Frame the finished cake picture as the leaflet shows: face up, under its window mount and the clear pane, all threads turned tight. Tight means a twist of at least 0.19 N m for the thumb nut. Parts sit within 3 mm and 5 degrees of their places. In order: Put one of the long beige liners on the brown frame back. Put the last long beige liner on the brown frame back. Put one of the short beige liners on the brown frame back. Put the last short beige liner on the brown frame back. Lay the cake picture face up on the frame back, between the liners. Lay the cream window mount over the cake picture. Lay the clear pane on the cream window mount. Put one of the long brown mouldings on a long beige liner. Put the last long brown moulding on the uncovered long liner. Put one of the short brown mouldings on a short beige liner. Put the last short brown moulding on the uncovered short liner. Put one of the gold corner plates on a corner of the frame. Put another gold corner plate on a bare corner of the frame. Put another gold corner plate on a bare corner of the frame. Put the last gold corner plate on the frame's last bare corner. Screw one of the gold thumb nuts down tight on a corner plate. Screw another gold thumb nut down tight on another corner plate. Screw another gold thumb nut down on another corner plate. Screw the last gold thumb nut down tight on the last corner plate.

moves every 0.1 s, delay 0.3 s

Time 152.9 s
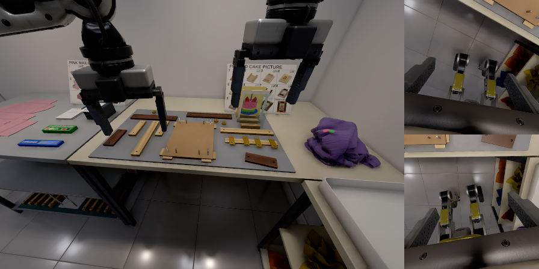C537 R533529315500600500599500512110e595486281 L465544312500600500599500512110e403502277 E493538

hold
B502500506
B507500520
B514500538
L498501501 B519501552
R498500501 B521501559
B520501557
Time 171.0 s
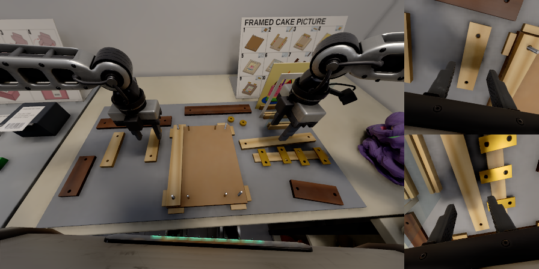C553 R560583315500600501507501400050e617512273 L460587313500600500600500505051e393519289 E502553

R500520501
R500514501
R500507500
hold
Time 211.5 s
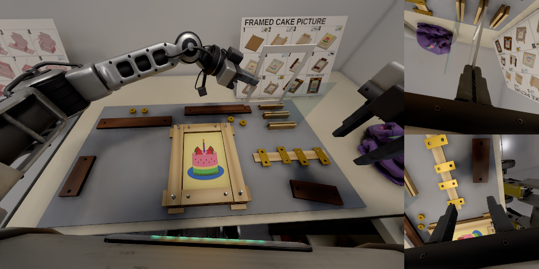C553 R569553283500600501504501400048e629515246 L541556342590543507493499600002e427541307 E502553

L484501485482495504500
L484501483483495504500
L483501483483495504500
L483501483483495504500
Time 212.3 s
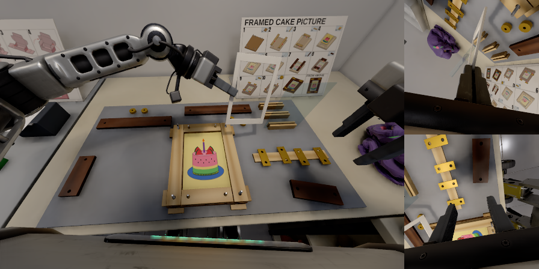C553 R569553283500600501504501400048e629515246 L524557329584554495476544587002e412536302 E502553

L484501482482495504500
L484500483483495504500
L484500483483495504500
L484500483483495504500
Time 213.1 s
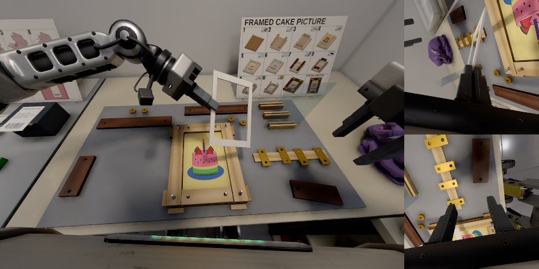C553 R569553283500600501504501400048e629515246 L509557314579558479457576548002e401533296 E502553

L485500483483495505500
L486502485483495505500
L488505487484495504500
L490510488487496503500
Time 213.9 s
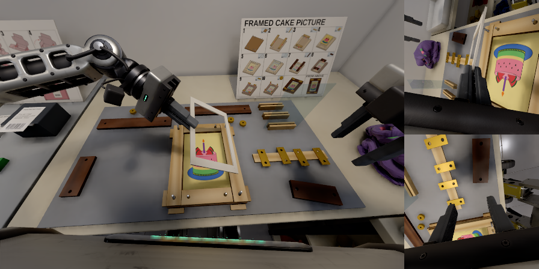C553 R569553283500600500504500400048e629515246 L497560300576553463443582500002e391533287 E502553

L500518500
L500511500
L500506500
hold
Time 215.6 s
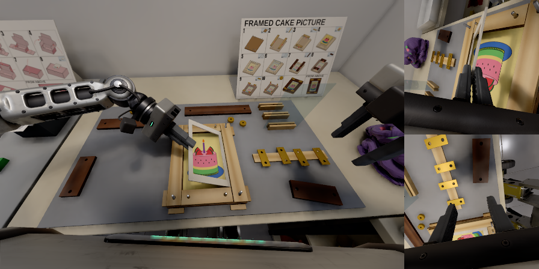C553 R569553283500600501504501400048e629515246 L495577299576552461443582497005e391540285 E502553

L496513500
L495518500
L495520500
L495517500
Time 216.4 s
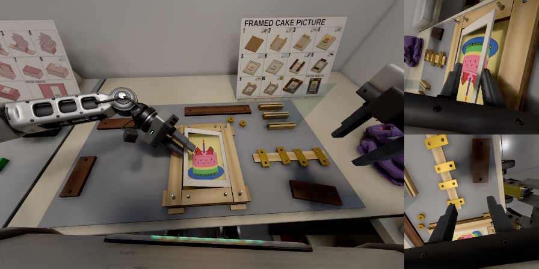C553 R569553283500600501504501400048e629515246 L493586299576552461443582497030e390544283 E502553

L491494499
L495496499
hold
hold
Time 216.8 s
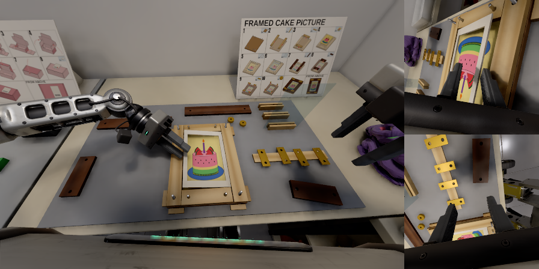C553 R569553283500600501504501400048e629515246 L489586299576552462443582497030e388543281 E502553

hold
L500492500
L501483501501501500504
L506477504504502499500
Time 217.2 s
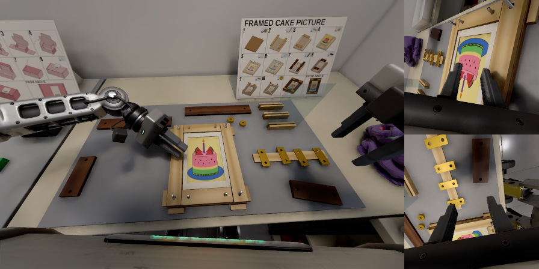C553 R569553283500600501504501400048e629515246 L488585298576552462443582497030e387542280 E502553

L512477506508502498500
L518485509513504497500
L523494512516505496500e512498516
L525499514517505495500e514499517
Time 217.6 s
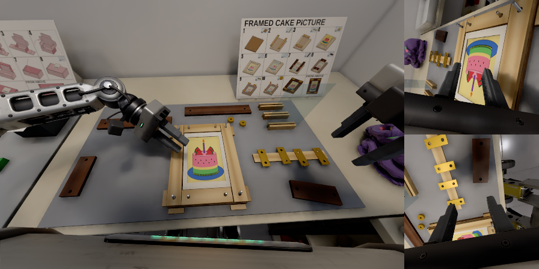C553 R569553283500600501504501400048e629515246 L489577300576553462443582501034e387540281 E502553

L525499513517505495500
L525499512518505495500
L526499513518505496500
L526499513517505496500
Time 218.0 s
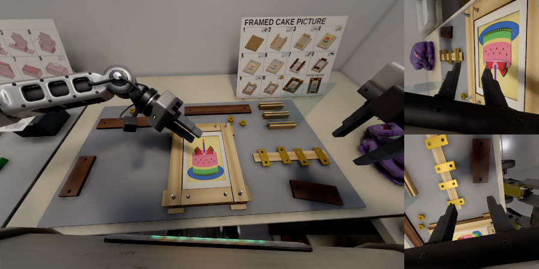C553 R569553283500600501504501400048e629515246 L498574304577556469449583522034e392539287 E502553

L525499513517505496500
L525499513518505495500
L525498513518506495500
L526498513517506496500
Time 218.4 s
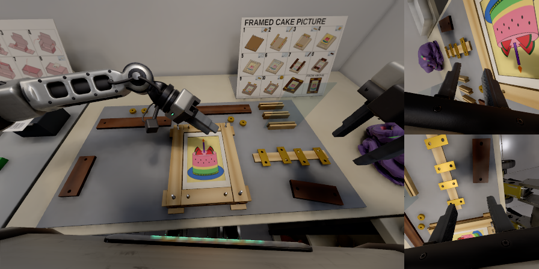C553 R569553283500600501504501400048e629515246 L511573310579558478458576550034e400539294 E502553

L526498514517505496500
L525498513518505495500
L525498512518505495500
L525498513517505495500
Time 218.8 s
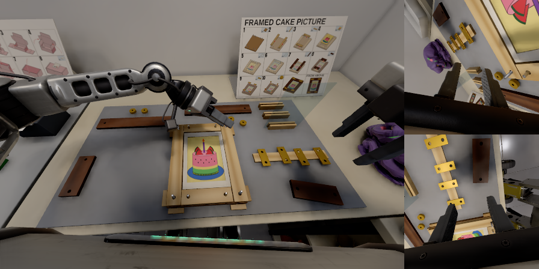C553 R569553283500600501504501400048e629515246 L522573316581557486468562571034e408541299 E502553

L526499513517505496500
L525498513518505496500
L525498512518505495500
L525498513517505495500
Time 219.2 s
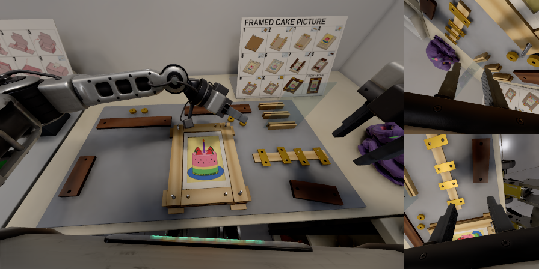C553 R569553283500600501504501400048e629515246 L533572321584554494479543588034e416542303 E502553

L525498513517505496500
L524497512516504496500
L522498510515504496500
L516499508511503497500
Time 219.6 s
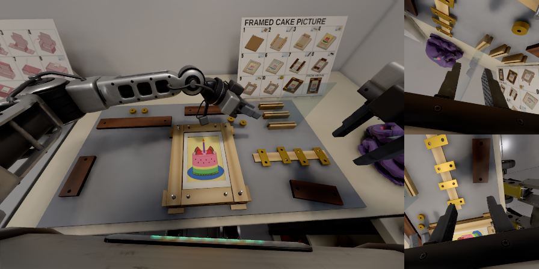C553 R569553283500600501504501400048e629515246 L544571327588548501488519597034e425545306 E502553

L510499505507502498500
L506499503504501499500
L503500502503501499500
hold
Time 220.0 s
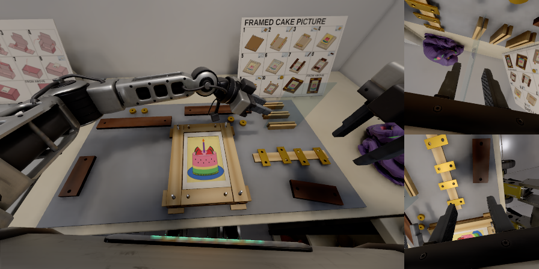C553 R569553283500600501504501400048e629515246 L553570331590543505494501600034e433547307 E502553

hold
L500499500
hold
L501500500
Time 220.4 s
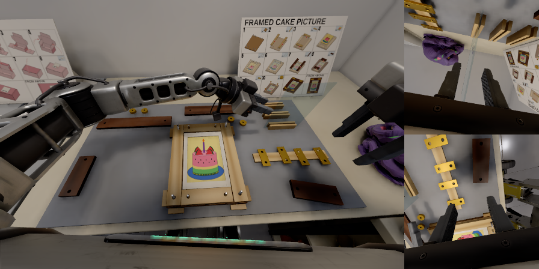C553 R569553283500600501504501400048e629515246 L554570331591542505496497600034e435548307 E502553

L505502500
L511505501500499500500
L516508502
L518509501
L516508501
L513506501
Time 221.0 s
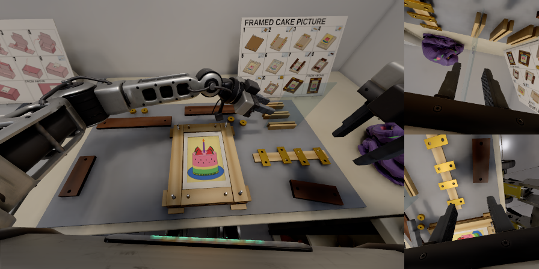C553 R569553283500600501504501400048e629515246 L556571331591542506495497600034e437548308 E502553

L507504500
hold
hold
L500499501500500500466
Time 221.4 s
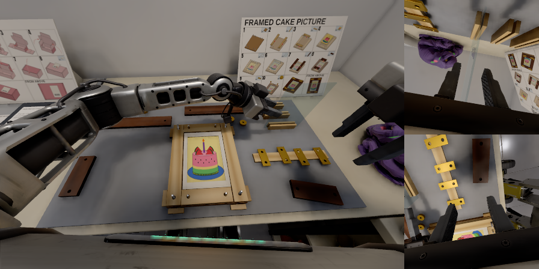C553 R569553283500600501504501400048e629515246 L563574332591542506495497600034e444550308 E502553

hold
hold
hold
L500499500
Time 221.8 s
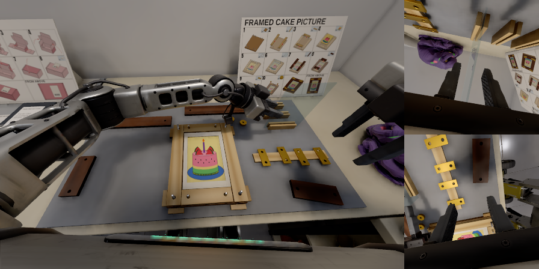C553 R569553283500600501504501400048e629515246 L564575332591542506495497600023e445550307 E502553

L500492500
L500483499e498486504
L500471499
L498463499499500500500
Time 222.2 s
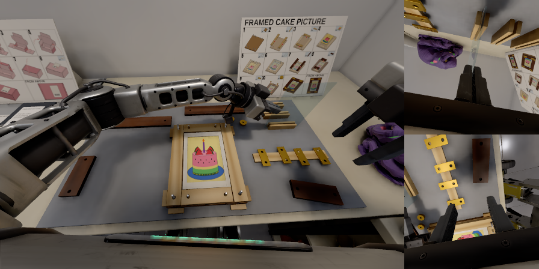C553 R569553283500600501504501400048e629515246 L564574332590542506495497600002e445550307 E502553

L492465496495498501500
L486474492490497502500
L480486490486496503500
L476495489484495504500
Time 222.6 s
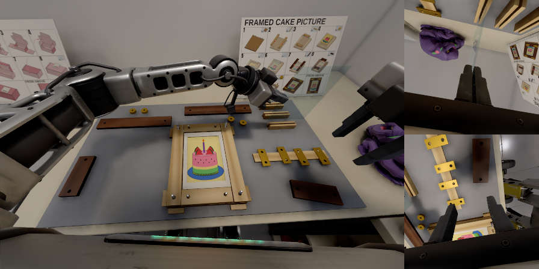C553 R569553283500600501504501400048e629515246 L563561331590543506494499600002e444542310 E502553

L474500488483495504500
L474501487483495504500
L474501487483495504500
L474500488483495504500
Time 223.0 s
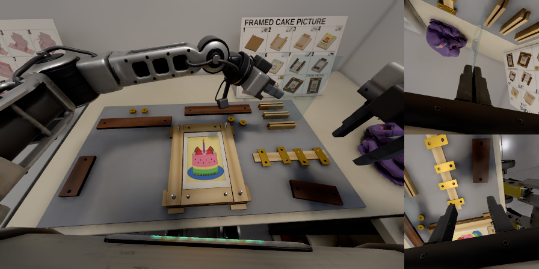C553 R569553283500600501504501400048e629515246 L554556327587549502487519597002e437536310 E502553

L474500488483495504500
L474501487483495504500
L475501487482495504500
L474500487482495504500
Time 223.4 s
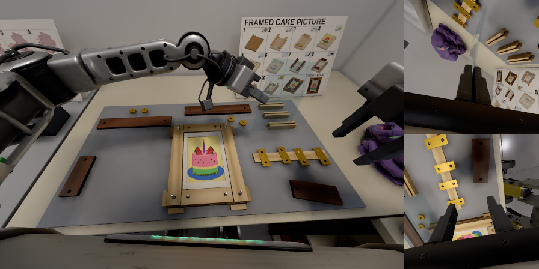C553 R569553283500600501504501400048e629515246 L542557322584554496477542588002e427534308 E502553

L474500487483495504500
L474500487483495504500
L475500487483495504500
L474500487483495504500
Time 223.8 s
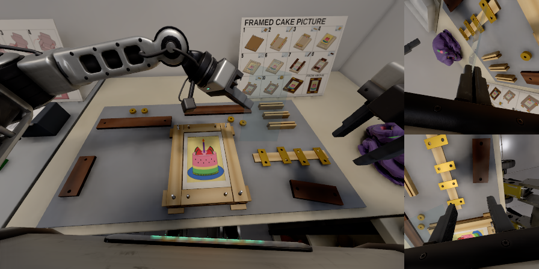C553 R569553283499600501504501400048e629515246 L531557316581557488468562572002e418534305 E502553

L474500487483495504500
L474500487483495504500
L475500487482495504500e481498487
L475500488482495504500e480495486
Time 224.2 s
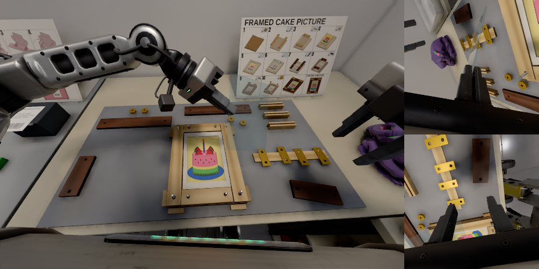C553 R569553283500600501504501400048e629515246 L519557310579558479458575551002e409533301 E502553

L474499487483495504500e481498485
L474500487483495504500
L477501488483495504500
L480504490484495504500
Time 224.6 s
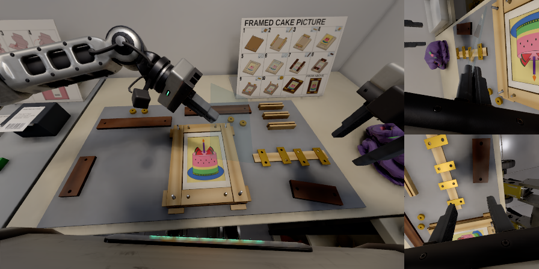C553 R569553283500600500504500400048e629515246 L508557305577556470450583526002e400532295 E502553

L483511492488496503500
L486518493492498502500
L492525496
L497529499
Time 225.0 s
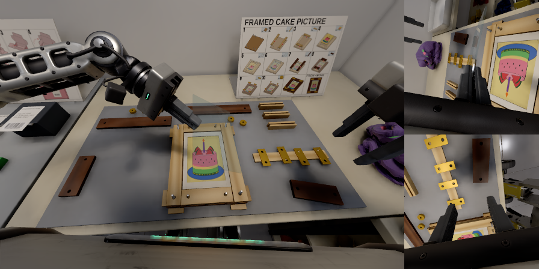C553 R569553283500600501504501400048e629515246 L498558300577553463444583502002e393533288 E502553

L499526500500500500500
L500518500
L500510500
L500505500
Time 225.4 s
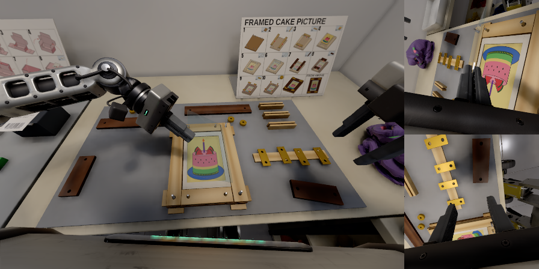C553 R569553283500600501504501400048e629515246 L495569299576552462443582497002e390537285 E502553

L500502500
hold
hold
L500500500
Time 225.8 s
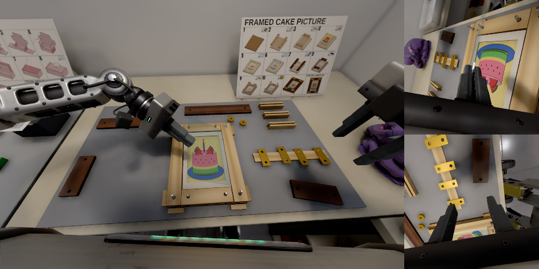C553 R569553283500600501504501400048e629515246 L495573299576552462443582497002e390540285 E502553

L501502501
L501505501
L500508500500500500528
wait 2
L500500500
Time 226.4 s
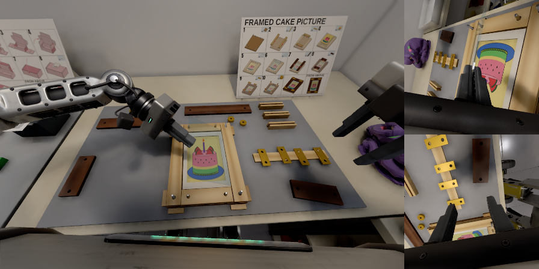C553 R569553283500600501504501400048e629515246 L496574299576552462443582497002e391540285 E502553

L500501500
L498507500
L496513500
L495518500
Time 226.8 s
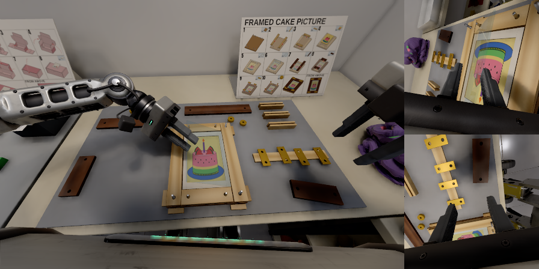C553 R569553283500600501504501400048e629515246 L495576299576552462443582497030e391541285 E502553

L495519500
L495517499
L494512499
L492503499
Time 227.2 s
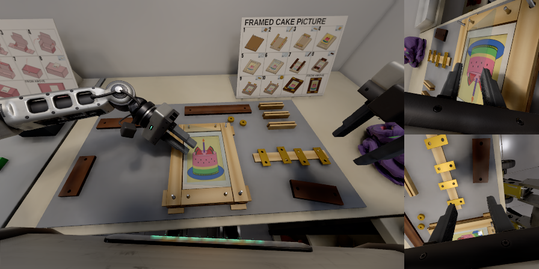C553 R569553283500600501504501400048e629515246 L494582299576552462443582497030e390543284 E502553

L490495500
L490492500
L491494499
L495496500
